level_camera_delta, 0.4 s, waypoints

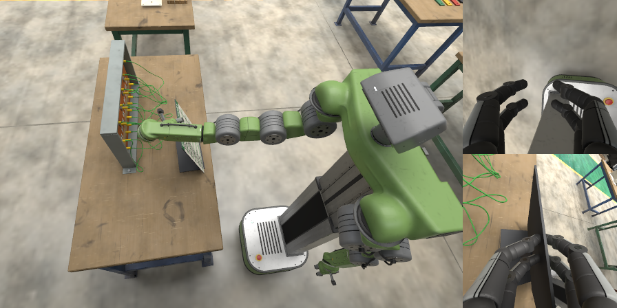R -169 1004 717, 34 70 63, 85 -51 12, 0, tips 18 -4 145, 18 9 146, -18 7 146, -18 -6 146. L 656 1500 120, 28 96 -8, -95 27 -14, 40, tips 18 28 147, 18 -28 147, -18 -28 147, -18 28 147. Base. Camera 2112, 7 87 49, 100 -8 0

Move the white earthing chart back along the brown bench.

R488505498500500498500t499526483i500454460m500459468r500534478 L493499499500500499501t500500500i500500500m500500500r500500500 B577502500
